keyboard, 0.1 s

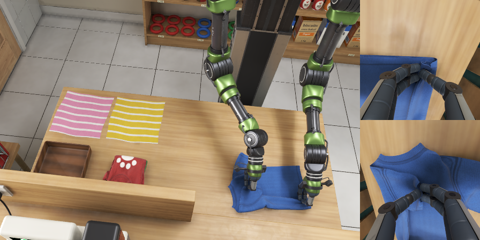R 349 1329 556, 1 98 -21, -3 21 98, 0, tips 0 -6 143, 12 9 145, -12 8 145. L 575 1333 498, 1 98 -17, 4 -17 -98, 0, tips 0 7 142, 12 -8 145, -12 -7 145. Base. Camera 1356, 3 83 56, 100 -4 0

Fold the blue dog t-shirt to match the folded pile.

R> w1 i2 z17 thumb 0 -3 0 index 0 2 0 middle 0 3 0 L> w1 i1 z17 thumb 0 3 0 index 0 -2 0 middle 0 -2 0
